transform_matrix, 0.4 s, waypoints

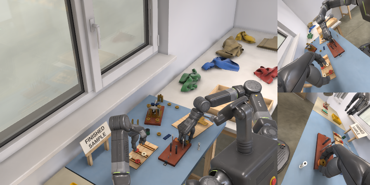R 419 -61 34, -1 1 -100, 15 99 0, 17, tips 16 31 124, 24 63 125, 6 63 125, -10 40 60, -21 40 54. L 451 255 191, 0 0 -100, -25 97 0, 39, tips 15 -20 125, 24 -74 125, 7 -74 126, -10 -40 66, -22 -39 59. Base. Camera -361 931 1167, 64 -54 -54, -67 -75 -4
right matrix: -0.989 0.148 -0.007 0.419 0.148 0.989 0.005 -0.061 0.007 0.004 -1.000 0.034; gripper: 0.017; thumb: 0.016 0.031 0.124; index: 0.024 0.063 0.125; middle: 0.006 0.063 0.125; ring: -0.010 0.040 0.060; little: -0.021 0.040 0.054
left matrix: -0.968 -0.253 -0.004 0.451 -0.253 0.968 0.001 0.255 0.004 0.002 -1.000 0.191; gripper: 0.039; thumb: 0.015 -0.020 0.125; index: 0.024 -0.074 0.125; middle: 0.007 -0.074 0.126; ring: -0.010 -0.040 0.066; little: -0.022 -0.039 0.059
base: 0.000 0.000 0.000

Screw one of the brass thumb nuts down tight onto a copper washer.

right matrix: -0.796 0.605 -0.005 0.419 0.605 0.796 -0.002 -0.061 0.003 -0.005 -1.000 0.034; gripper: 0.002; thumb: 0.016 0.040 0.122; index: 0.023 0.059 0.124; middle: 0.006 0.060 0.124; ring: -0.010 0.041 0.057; little: -0.021 0.041 0.052
left matrix: -0.968 -0.253 -0.004 0.451 -0.253 0.968 0.000 0.255 0.004 0.001 -1.000 0.191; ring: -0.010 -0.040 0.065; little: -0.022 -0.039 0.060
